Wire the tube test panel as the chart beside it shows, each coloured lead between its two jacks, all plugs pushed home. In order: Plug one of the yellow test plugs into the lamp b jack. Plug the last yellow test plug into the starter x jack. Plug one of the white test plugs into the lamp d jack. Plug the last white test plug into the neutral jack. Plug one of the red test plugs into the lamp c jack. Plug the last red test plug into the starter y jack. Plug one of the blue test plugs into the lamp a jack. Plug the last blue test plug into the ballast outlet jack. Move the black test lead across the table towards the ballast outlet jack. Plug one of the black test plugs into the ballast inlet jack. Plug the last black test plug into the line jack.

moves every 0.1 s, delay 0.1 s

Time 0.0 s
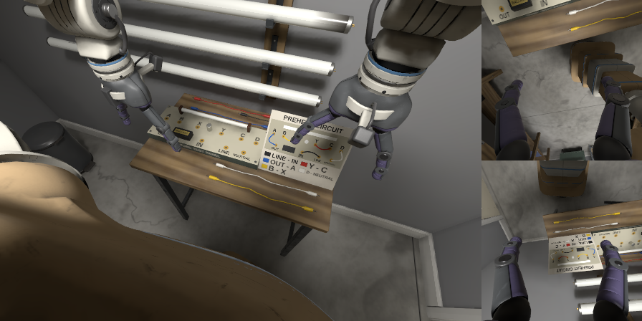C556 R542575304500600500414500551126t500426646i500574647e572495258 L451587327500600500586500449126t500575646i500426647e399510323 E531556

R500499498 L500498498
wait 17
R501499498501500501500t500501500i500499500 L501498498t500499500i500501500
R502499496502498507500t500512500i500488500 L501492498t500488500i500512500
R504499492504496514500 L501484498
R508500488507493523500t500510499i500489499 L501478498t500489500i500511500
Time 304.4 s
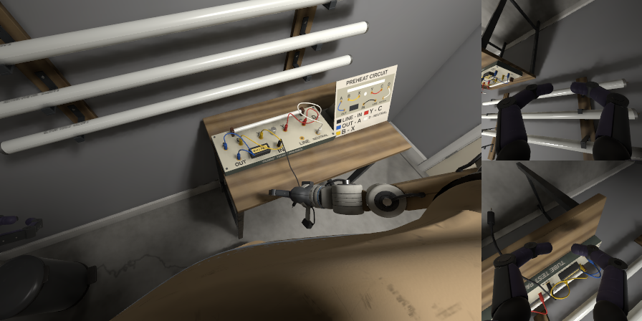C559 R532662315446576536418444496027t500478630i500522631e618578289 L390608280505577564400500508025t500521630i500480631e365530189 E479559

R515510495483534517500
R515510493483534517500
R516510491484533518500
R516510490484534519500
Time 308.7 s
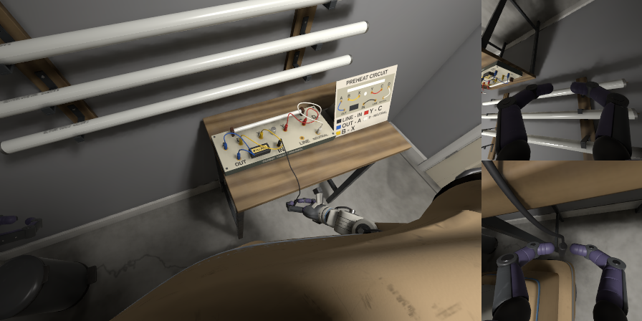C559 R552696321454570555589531534019t500483630i500519631e605597266 L390608280505577564400500508025t500521630i500480631e365530189 E479559

Ri500495500
Rt500502500i500495500
Rt500503500i500495500
Rt500501500i500498500
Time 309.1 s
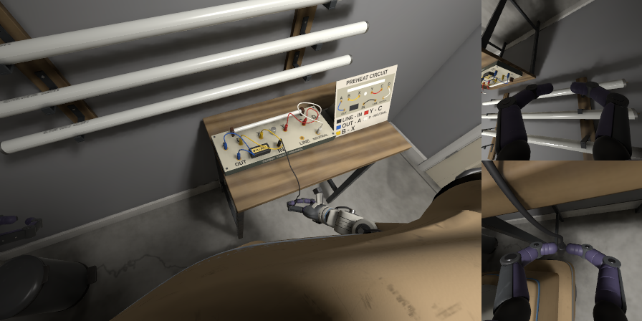C559 R552696321454570555589531534011t500486630i500513631e605597266 L390608280505577564400500508025t500521630i500480631e365530189 E479559

Rt500501498i500497498
Rt500503497i500494496
Rt500505496i500491494
Ri500492495
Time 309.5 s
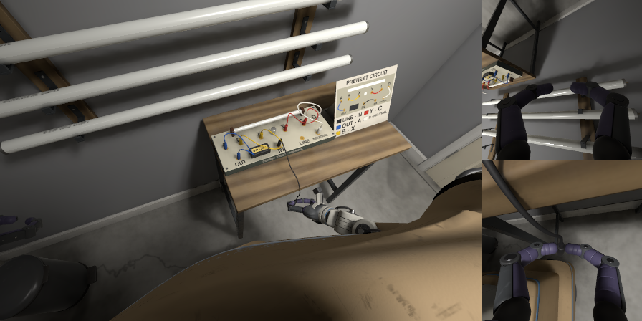C559 R552696321454570555589531534009t500486630i500512630e605597266 L390608280505577564400500508025t500521630i500480631e365530189 E479559

Rt500505498i500492496
hold
hold
R502493495t500509495i500486492
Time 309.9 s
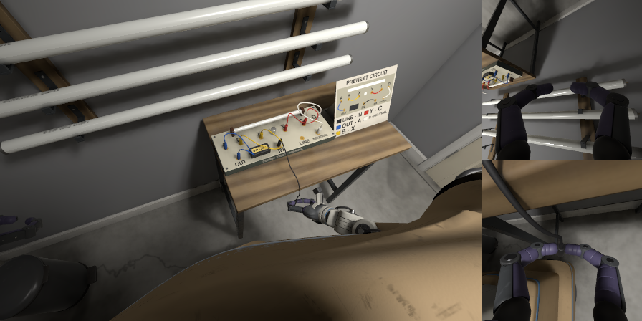C559 R552696321454570555589531534007t500487629i500511629e605597266 L390608280505577564400500508025t500521630i500480631e365530189 E479559

R504485491t500514491i500479486
R507474493501501499500t500515491i500478485
R507466498502502499500t500515491i500477485
R508457504504502499500
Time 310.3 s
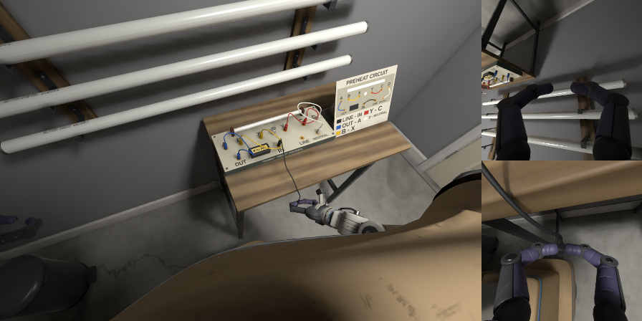C559 R554691319455570555589531533006t500488629i500511629e610593265 L390608280505577564400500508025t500521630i500480631e365530189 E479559

R509450508505502498500i500477484
R509447513506503498500e526472506
R508448518506503498500e521474510
R505451525506503497500e516477513
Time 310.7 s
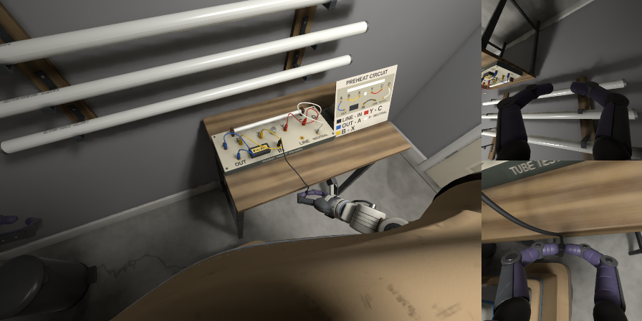C559 R557672322459568561591526532006t500488629i500511630e621583265 L390608280505577564400500508025t500521630i500480631e365530189 E479559

R503455531507503497500e510483514
R502458537507504497500
R501463539507504497500
R500468544507504496500
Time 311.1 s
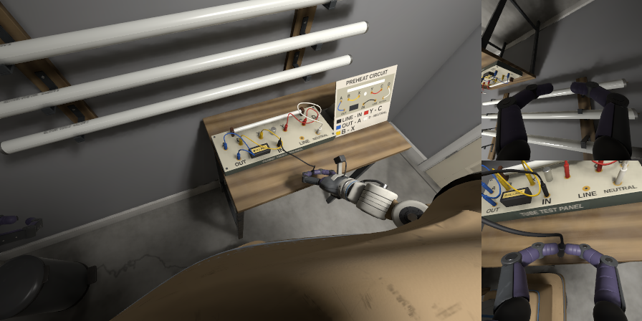C559 R559654334465565568594519530006t500488629i500511630e626575271 L390608280505577564400500508025t500521630i500480631e365530189 E479559

R499473547507504496500
R499482550507505495500
R500492551508505495500
R500506549508505494500
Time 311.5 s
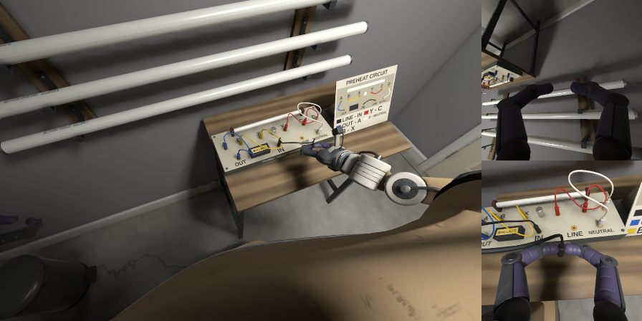C559 R558643353473560576596511525006t500488629i500511630e624576277 L390608280505577564400500508025t500521630i500480631e365530189 E479559

R501517543506504495500e470527513
R501521531505503496500e473522511
R501518521504503497500
R501511509
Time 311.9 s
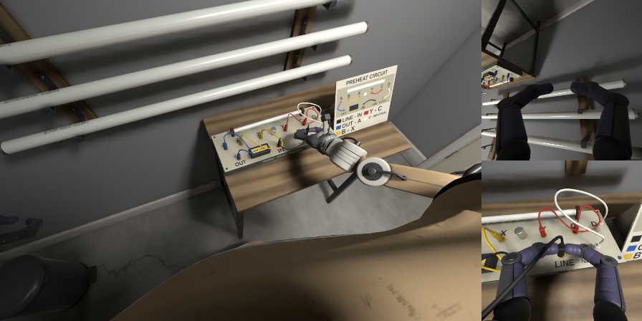C559 R559648372482554582598502520006t500488629i500511630e613587282 L390608280505577564400500508025t500521630i500480631e365530189 E479559

hold
hold
hold
hold
R501502499
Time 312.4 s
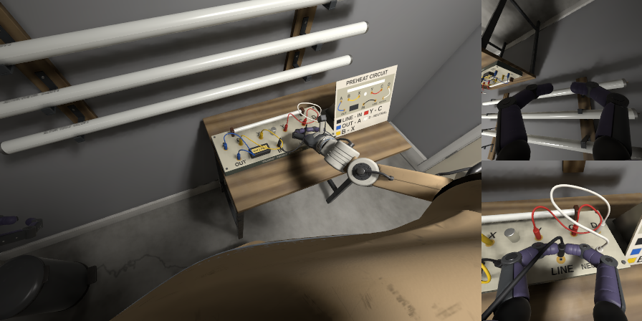C559 R559651374484553583598500519006t500488629i500511630e610589282 L390608280505577564400500508025t500521630i500480631e365530189 E479559

R501505499500499499500
R501507499
R501507499
R501507499
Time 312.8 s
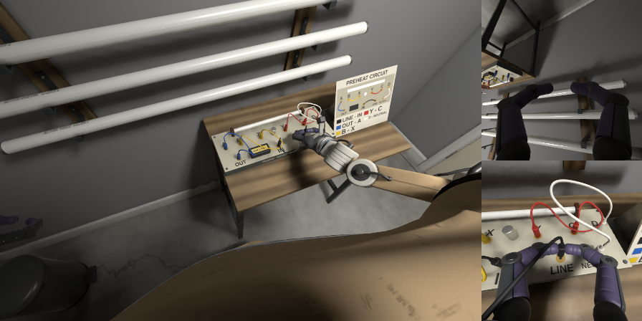C559 R559653374484553583598499519006t500488629i500511630e609590282 L390608280505577564400500508025t500521630i500480631e365530189 E479559

R501507499
R500504499
hold
hold
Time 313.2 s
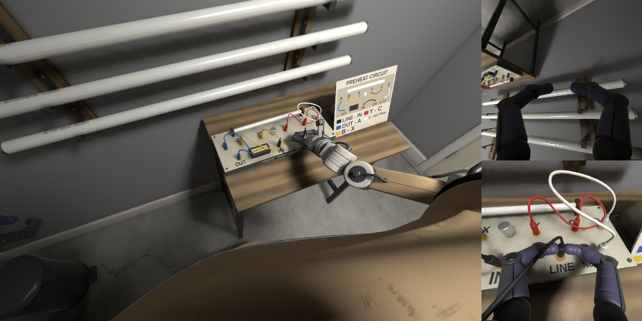C559 R559656375484553584598499519006t500488629i500511630e607591282 L390608280505577564400500508025t500521630i500480631e365530189 E479559

R501505497501500499500
R501508497502500499500
R500509496
R501509497
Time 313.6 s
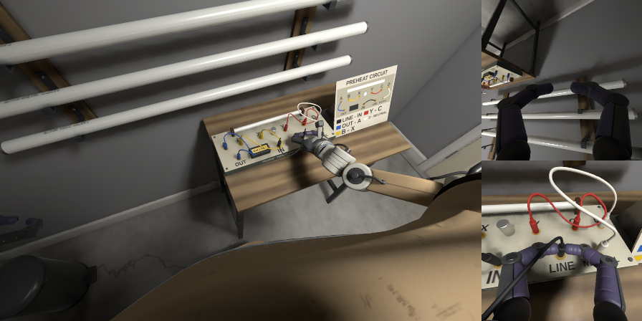C559 R559657374484551584598498519006t500488629i500511630e606592282 L390608280505577564400500508025t500521630i500480631e365530189 E479559

R501509497
R501509497
hold
hold
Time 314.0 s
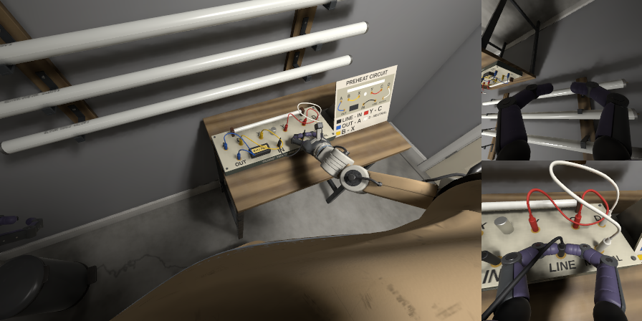C559 R559658374484551585598498519006t500488629i500511630e605593282 L390608280505577564400500508025t500521630i500480631e365530189 E479559

R501506497
R501506498i500476484
R501503499t500510494i500483489
R500500500500500500500t500500499i500497497
R500499500t500493502i500507501
Rt500492502i500509501
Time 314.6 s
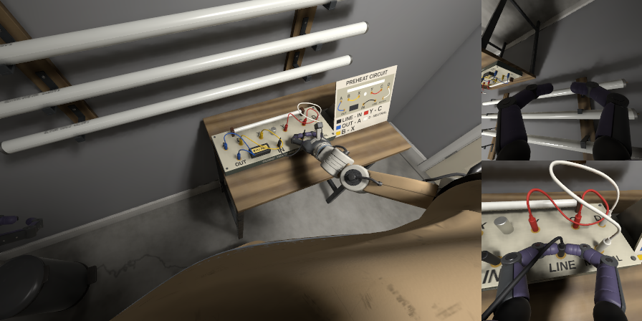C559 R559658375485551585598498519006t500488629i500511629e605593282 L390608280505577564400500508025t500521630i500480631e365530189 E479559

Rt500492502i500509502
Rt500497500i500505501
Ri500501500
hold
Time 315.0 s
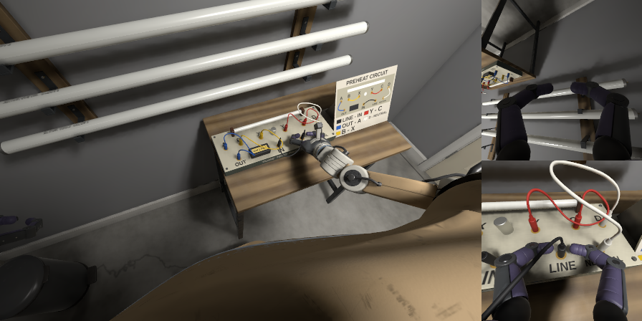C559 R559658374485551585598498519024t500479630i500520631e605593281 L390608280505577564400500508025t500521630i500480631e365530189 E479559

R501498498t500502500i500498500
R502497493500500501500
R504495486500500502500
R507493480
R512492477e517490490
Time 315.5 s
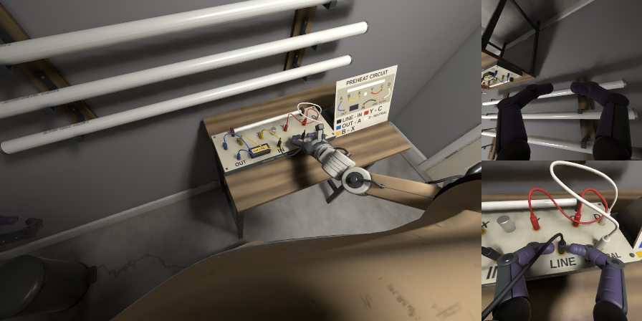C559 R560657372484551585598499519020t500481630i500518631e607593280 L390608280505577564400500508025t500521630i500480631e365530189 E479559

R519492475e521486490
R527491475
R532488477499500500500
R535484480498500500500
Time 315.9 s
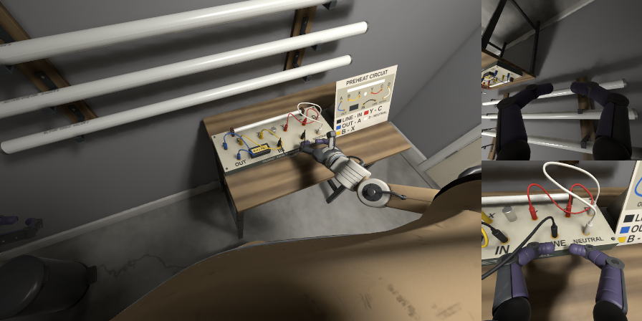C559 R567654362484551585598500519020t500482630i500518631e615587275 L390608280505577564400500508025t500521630i500480631e365530189 E479559

R532479482496499499500
R528475483496497499500
R521474484496495499500
R514478487497495499500
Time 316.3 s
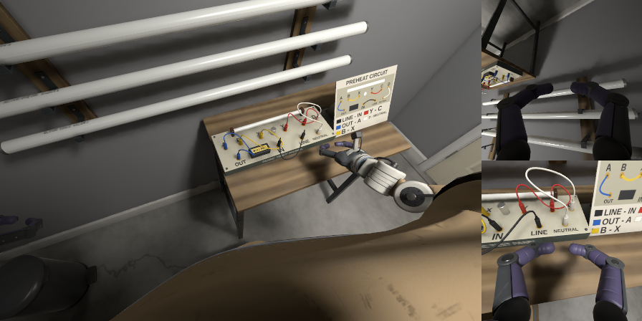C559 R579647354483555582598500521020t500482630i500518631e628571275 L390608280505577564400500508025t500521630i500480631e365530189 E479559

R507486492498497500500
R503495497499499500500
hold
hold
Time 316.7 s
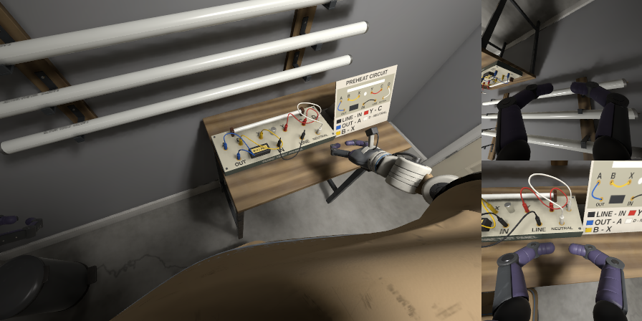C559 R583641351479558579597500526020t500482630i500518631e632559278 L390608280505577564400500508025t500521630i500480631e365530189 E479559

hold
hold
hold
hold
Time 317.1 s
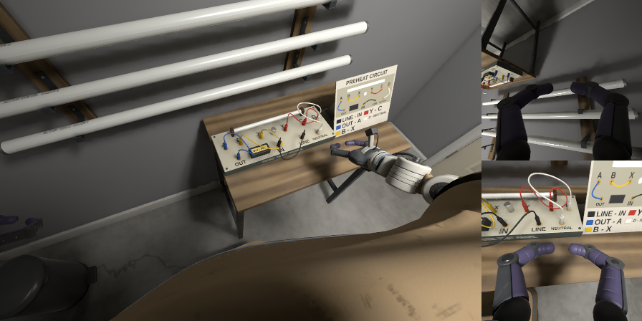C559 R583641351479558579597500526020t500482630i500518631e632560278 L390608280505577564400500508025t500521630i500480631e365530189 E479559

hold
hold
hold
hold
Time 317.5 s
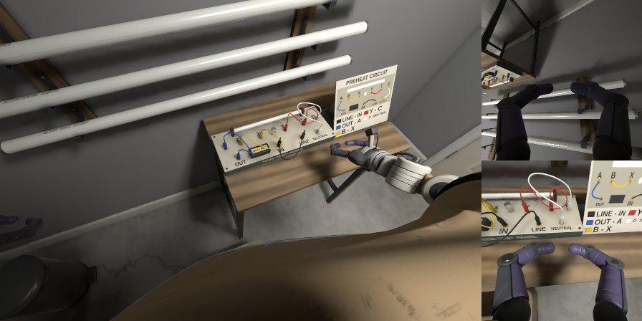C559 R583641351479558579597500526020t500482630i500518631e632560278 L390608280505577564400500508025t500521630i500480631e365530189 E479559

done
